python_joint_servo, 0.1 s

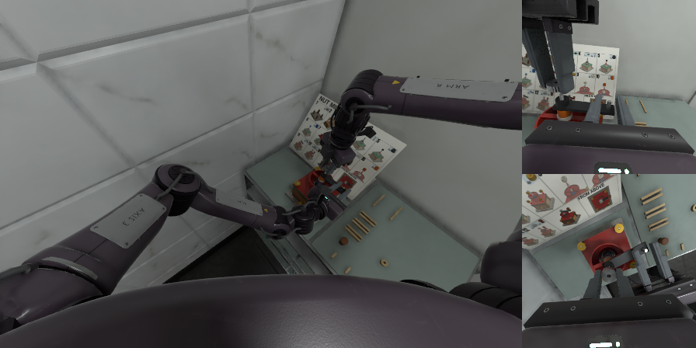R joints 110 45 -121 98 -72 11 -144, 499 -253 238, 0 0 -100, -96 -26 0, 26. L joints 64 -6 -125 79 37 -33 73, 434 -301 202, 56 -81 -17, -82 -57 1, 26. Torso joints 881. Base. Camera 129 -6 741, 57 -2 -82, -4 -100 0
right.servo_j([1.918, 0.793, -2.115, 1.715, -1.250, 0.191, -2.521])
right.gripper.move(0.026)
left.servo_j([1.115, -0.104, -2.174, 1.378, 0.643, -0.571, 1.267])
left.gripper.move(0.026)
torso.move(0.881)
base.move(0.000, 0.000, 0.000)

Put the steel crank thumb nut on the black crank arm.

right.servo_j([1.917, 0.796, -2.116, 1.717, -1.249, 0.189, -2.523])
right.gripper.move(0.000)
left.servo_j([1.116, -0.101, -2.175, 1.381, 0.644, -0.571, 1.267])
